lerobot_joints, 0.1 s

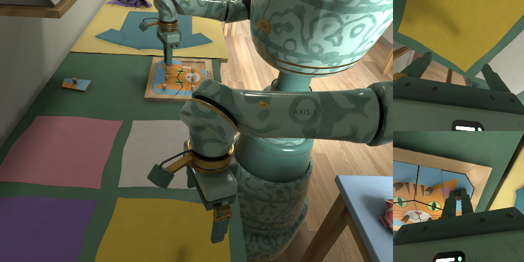R joints -4 0 19 102 143 117 118, 304 -344 788, 0 -1 -100, 7 -100 1, 12. L joints 32 46 -42 87 84 -102 57, 438 351 864, -1 0 -100, 0 -100 0, 110. Torso joints 430. Base. Camera 581 631 1307, -30 -70 -65, -94 35 5
{"right_j1.pos": -3.9, "right_j2.pos": -0.5, "right_j3.pos": 19.0, "right_j4.pos": 102.5, "right_j5.pos": 142.5, "right_j6.pos": 116.9, "right_j7.pos": 118.2, "right_grip.pos": 11, "left_j1.pos": 32.3, "left_j2.pos": 46.0, "left_j3.pos": -42.4, "left_j4.pos": 86.9, "left_j5.pos": 84.2, "left_j6.pos": -102.0, "left_j7.pos": 57.2, "left_grip.pos": 100, "t1.pos": 430.2, "forward.pos": 0.0, "left.pos": 0.0, "turn_left.pos": 0.0}

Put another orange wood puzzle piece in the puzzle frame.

{"right_j1.pos": -3.8, "right_j2.pos": -0.5, "right_j3.pos": 19.0, "right_j4.pos": 102.3, "right_j5.pos": 142.5, "right_j6.pos": 116.8, "right_j7.pos": 118.2, "right_grip.pos": 31, "left_j1.pos": 32.3, "left_j2.pos": 46.0, "left_j3.pos": -42.4, "left_j4.pos": 86.9, "left_j5.pos": 84.2, "left_j6.pos": -102.0, "left_j7.pos": 57.2, "left_grip.pos": 100, "t1.pos": 430.2, "forward.pos": 0.0, "left.pos": 0.0, "turn_left.pos": 0.0}
